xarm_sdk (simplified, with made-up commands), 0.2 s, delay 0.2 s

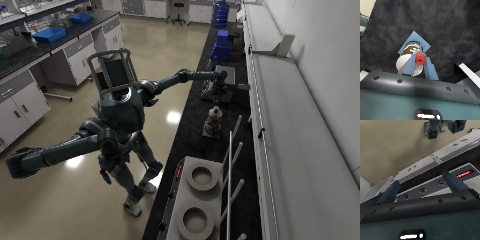R 274 -314 343, 0 0 -100, 0 100 0, 110. L 451 512 243, 0 0 -100, 73 68 0, 24. Base. Camera 690 -592 1070, -31 66 -69, 89 46 4
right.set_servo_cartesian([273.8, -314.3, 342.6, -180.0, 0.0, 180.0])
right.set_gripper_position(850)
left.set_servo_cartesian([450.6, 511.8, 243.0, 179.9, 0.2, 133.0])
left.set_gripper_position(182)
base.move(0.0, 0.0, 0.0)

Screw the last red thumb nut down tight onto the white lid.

right.set_servo_cartesian([273.6, -314.2, 342.7, -180.0, 0.0, 179.9])
left.set_servo_cartesian([470.5, 498.3, 240.8, 179.9, 0.1, 135.5])
left.set_gripper_position(3)
